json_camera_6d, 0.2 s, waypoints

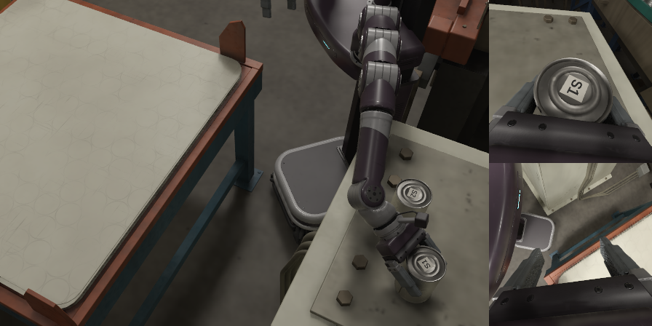R 104 -458 1604, 7 86 50, -74 38 -55, 94. L 397 246 1174, 61 79 7, -70 57 -42, 87. Camera 2244, -1 -59 -81
{"right": {"position": [0.104, -0.458, 1.604], "rotation": [0.665, 0.335, -0.667, -0.743, 0.384, -0.547], "gripper": 0.094}, "left": {"position": [0.397, 0.246, 1.174], "rotation": [0.369, -0.203, -0.907, -0.705, 0.575, -0.415], "gripper": 0.087}}

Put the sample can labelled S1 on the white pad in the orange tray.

{"right": {"position": [0.104, -0.459, 1.605], "rotation": [0.665, 0.334, -0.668, -0.743, 0.382, -0.549], "gripper": 0.094}, "left": {"position": [0.395, 0.225, 1.156], "rotation": [0.368, -0.202, -0.907, -0.705, 0.576, -0.414], "gripper": 0.077}}
